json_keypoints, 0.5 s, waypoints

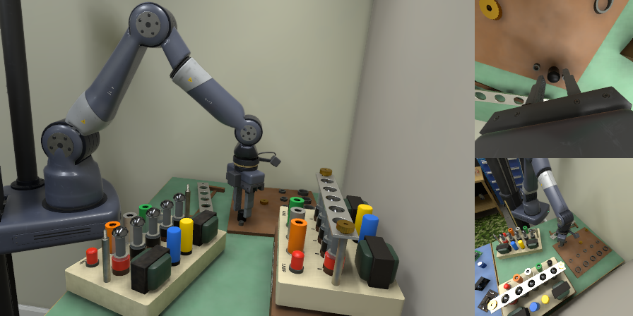R 466 -217 843, 0 0 -100, 15 -99 0, 37. Base. Camera 33 -991 1255, 44 85 -29, 89 -44 7
{"arm": {"points": [465.6, -217.5, 963.0, 461.9, -188.9, 843.0, 470.4, -245.7, 843.0]}, "base": [0.0, 0.0, 0.000]}

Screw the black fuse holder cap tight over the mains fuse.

{"arm": {"points": [465.5, -217.1, 956.0, 462.3, -191.5, 836.0, 470.0, -242.4, 836.0]}, "base": [0.1, 0.2, 0.000]}
